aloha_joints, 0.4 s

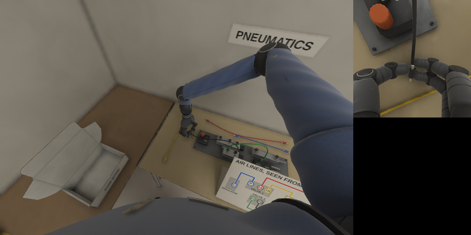R joints 84 15 -127 90 -63 2 34, 659 -87 26, -18 -15 -97, -66 75 0, 6, tips 0 -16 158, 15 12 159, -15 14 159. Torso joints 915. Base. Camera 133 -3 923, 60 1 -80, 2 -100 0
[1.472, 0.257, -2.215, 1.567, -1.099, 0.038, 0.598, 0.04, 0.000, -0.016, 0.158, 0.015, 0.012, 0.159, -0.015, 0.014, 0.159, 0.915, 0.000, 0.000, 0.000]

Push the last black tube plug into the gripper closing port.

[1.484, 0.261, -2.211, 1.578, -1.106, 0.044, 0.602, 0.00, 0.000, -0.001, 0.148, 0.015, -0.001, 0.152, -0.015, 0.001, 0.153, 0.914, 0.000, 0.000, 0.000]
